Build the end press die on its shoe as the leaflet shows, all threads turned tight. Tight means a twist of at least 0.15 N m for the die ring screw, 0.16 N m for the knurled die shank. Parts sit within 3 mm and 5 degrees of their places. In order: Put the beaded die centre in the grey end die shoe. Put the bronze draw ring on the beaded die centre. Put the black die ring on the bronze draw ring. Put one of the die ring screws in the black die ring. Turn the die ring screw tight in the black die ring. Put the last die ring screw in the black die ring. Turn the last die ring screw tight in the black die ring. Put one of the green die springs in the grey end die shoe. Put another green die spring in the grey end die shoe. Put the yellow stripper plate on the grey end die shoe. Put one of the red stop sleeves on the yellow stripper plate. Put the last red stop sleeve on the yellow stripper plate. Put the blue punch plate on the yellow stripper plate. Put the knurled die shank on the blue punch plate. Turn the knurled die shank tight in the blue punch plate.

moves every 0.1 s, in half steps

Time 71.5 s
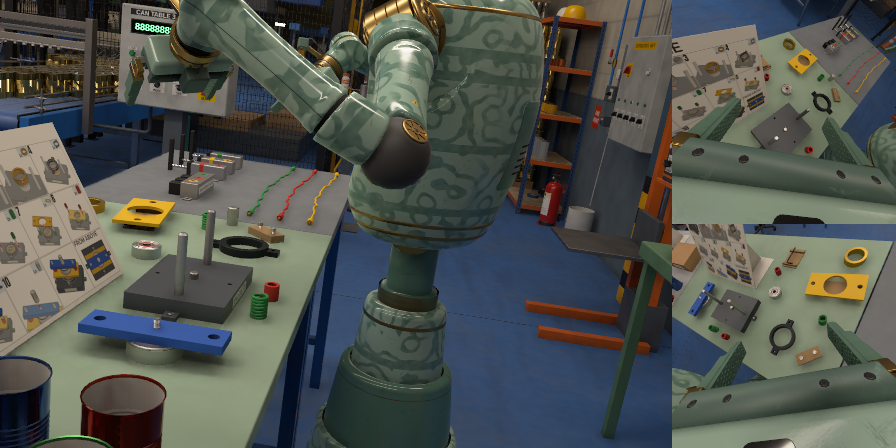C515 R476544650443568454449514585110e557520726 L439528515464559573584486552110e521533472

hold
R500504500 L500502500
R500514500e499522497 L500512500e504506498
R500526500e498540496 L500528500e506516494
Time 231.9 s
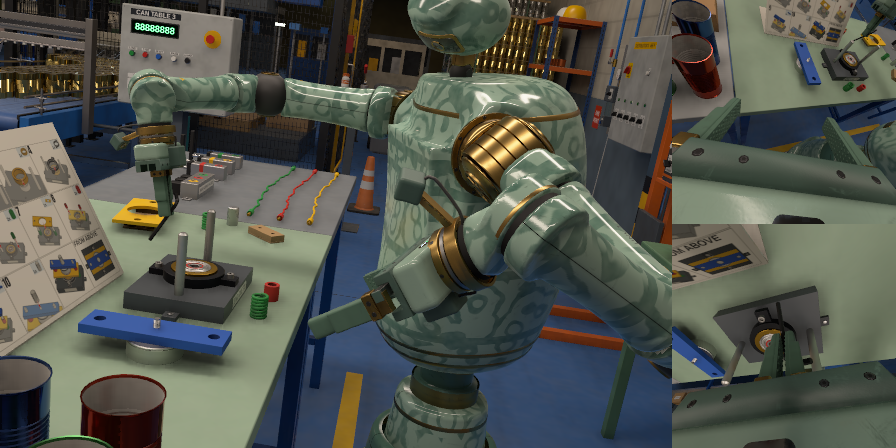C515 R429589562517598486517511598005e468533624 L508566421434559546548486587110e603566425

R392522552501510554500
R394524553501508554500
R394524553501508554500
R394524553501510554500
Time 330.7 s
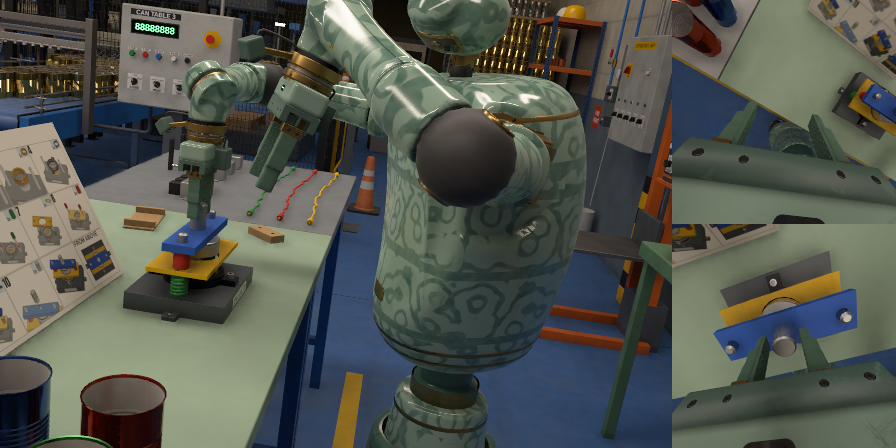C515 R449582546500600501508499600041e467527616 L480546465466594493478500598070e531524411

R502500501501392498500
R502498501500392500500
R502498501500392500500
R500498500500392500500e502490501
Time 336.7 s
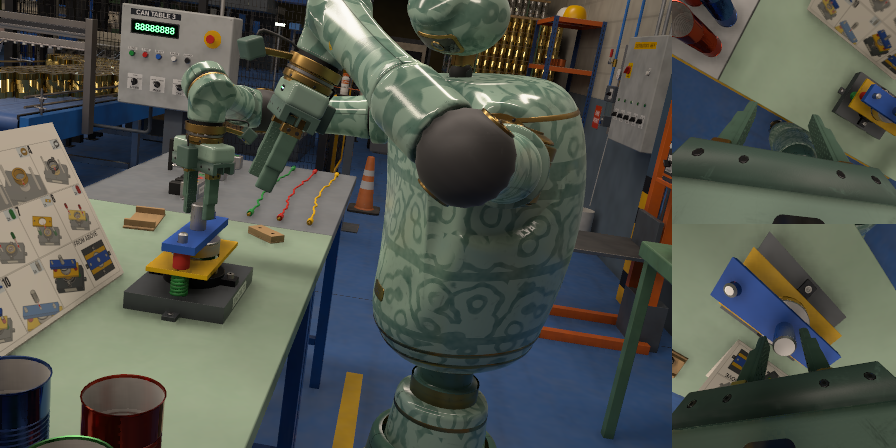C515 R449583546500600500575500434041e466541615 L480546465466594493478500598070e531524411

hold
hold
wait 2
R502482501499500502523
R502462501501498503500
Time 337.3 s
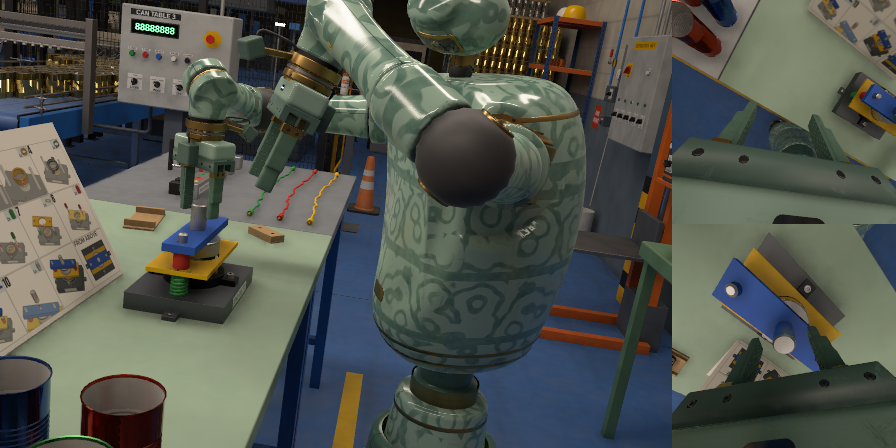C515 R449582546500600500575500434061e466540615 L480546465466594493478500598070e531524411

R505452508501494503500
R510452515500486504500
R518458532499478509500
R528466547498472511500
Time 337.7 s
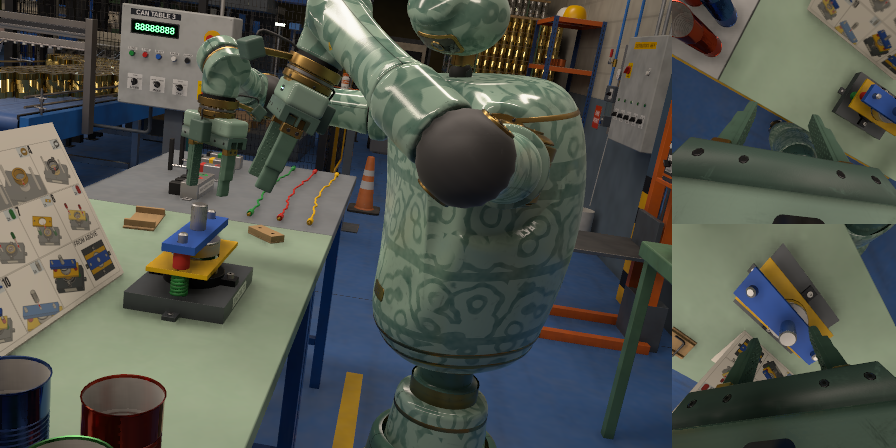C515 R452571551495600500583504444064e467534619 L480546465466594493478500598070e531524411

R534474555498470511500
R537478559497470512500
R537482559497470512500
R537486559497470510500
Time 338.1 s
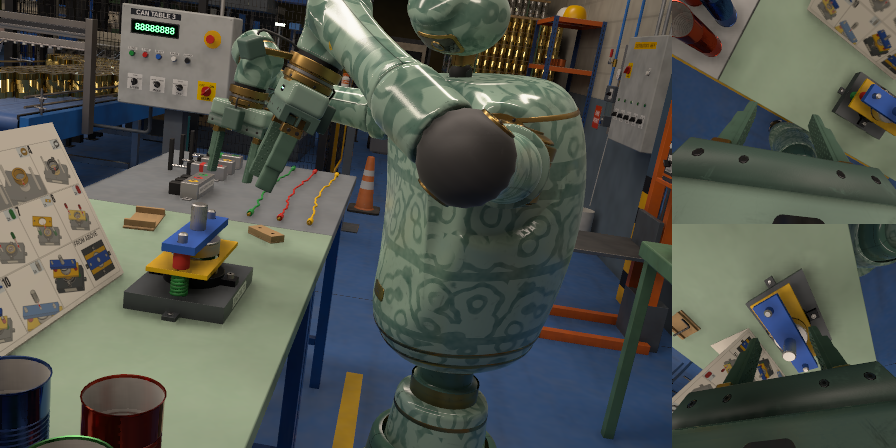C515 R460567563486599495593511464064e472532634 L480546465466594493478500598070e531524411

R534486553498472508500
R530488543498478508500
R521490531497486505500
R514494523
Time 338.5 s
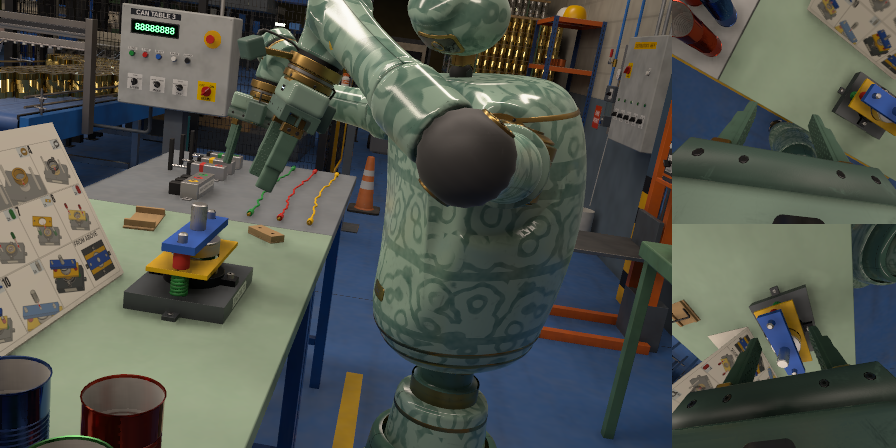C515 R465564572482598490596515477064e478531646 L480546465466594493478500598070e531524411

R507496511501498498500
hold
hold
R502498501500500500500
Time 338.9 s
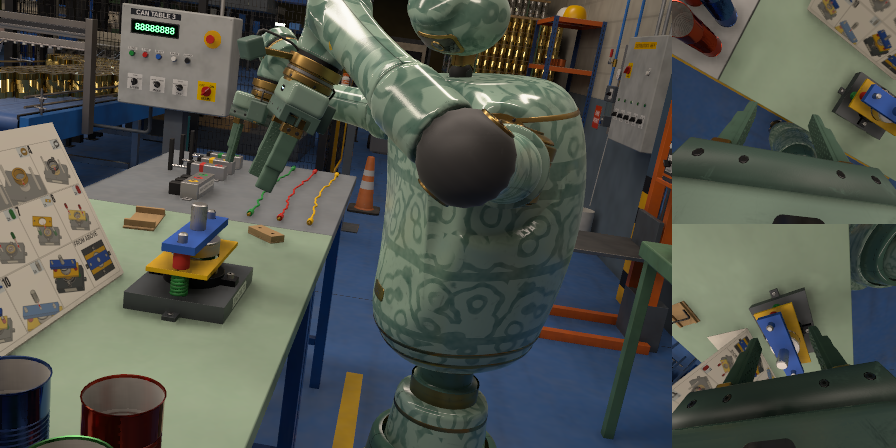C515 R465564572483598491596515478064e479531647 L480546465466594493478500598070e531524411

hold
hold
R500500500
hold
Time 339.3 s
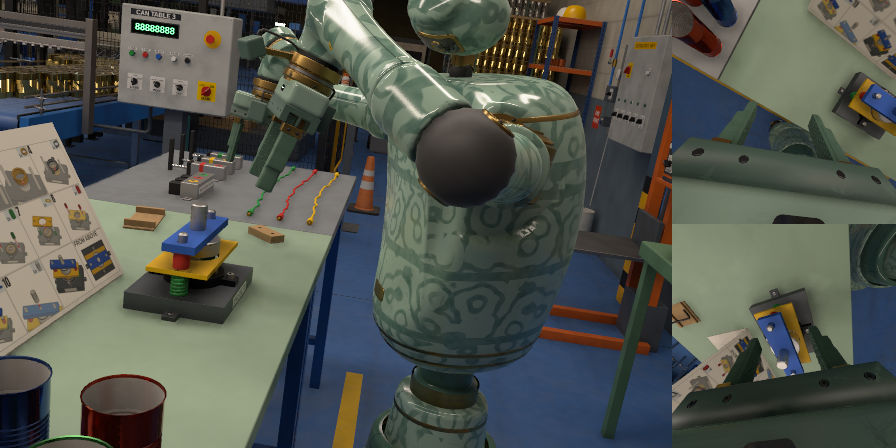C515 R466564573483598491596515478064e479531647 L480546465466594493478500598070e531524411

hold
hold
hold
hold
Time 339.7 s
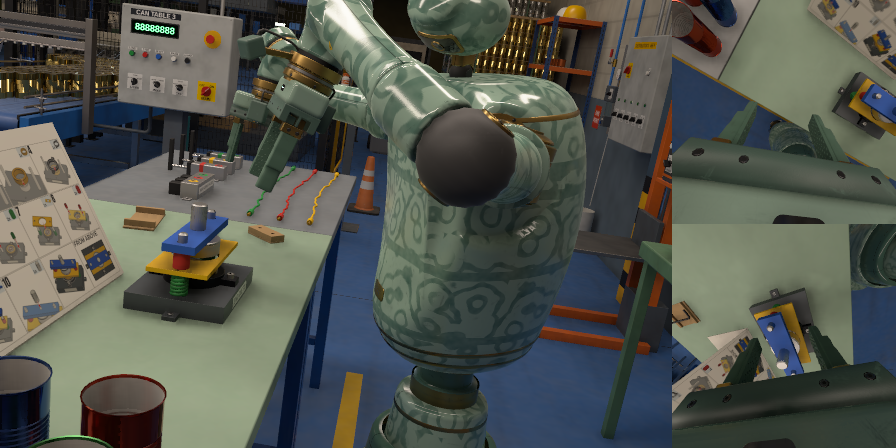C515 R466564573483598491596515478064e479531647 L480546465466594493478500598070e531524411

done
